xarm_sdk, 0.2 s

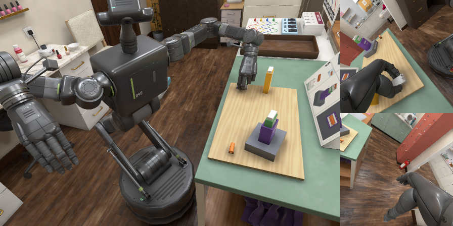R 304 -412 1094, 0 0 -100, 100 0 0, 96, tips 15 -12 123, 21 106 124, 4 106 125, -13 107 122, -28 104 102. L 348 388 870, 0 0 -100, -38 93 0, 20, tips 15 -29 124, 24 -64 125, 6 -64 125, -9 -40 58, -21 -40 53. Base. Camera 767 -435 1466, -59 49 -64, 70 70 -11
right.set_servo_cartesian([303.9, -411.7, 1093.7, 180.0, -0.1, 90.0])
right.set_gripper_position(850)
right.move_thumb(14.9, -12.0, 123.1)
right.move_index(21.1, 105.6, 124.2)
right.move_middle(3.9, 106.3, 125.3)
right.move_ring(-12.5, 106.7, 121.6)
right.move_little(-28.2, 104.3, 102.2)
left.set_servo_cartesian([347.5, 387.8, 870.4, -179.9, -0.1, -157.7])
left.set_gripper_position(174)
left.move_thumb(14.5, -29.4, 124.2)
left.move_index(24.0, -64.0, 125.3)
left.move_middle(6.0, -64.2, 124.9)
left.move_ring(-9.4, -39.9, 58.1)
left.move_little(-21.1, -39.6, 52.9)
base.move(0.0, 0.0, 0.0)

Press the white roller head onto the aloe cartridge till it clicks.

right.set_servo_cartesian([304.0, -411.6, 1093.7, 180.0, -0.1, 90.0])
left.set_gripper_position(46)
left.move_thumb(20.0, -67.1, 107.2)
left.move_index(21.0, -44.4, 118.2)
left.move_middle(5.2, -45.4, 116.0)
left.move_ring(-9.5, -40.9, 57.3)
left.move_little(-21.0, -40.4, 52.0)
base.move(0.0, -0.1, 0.0)
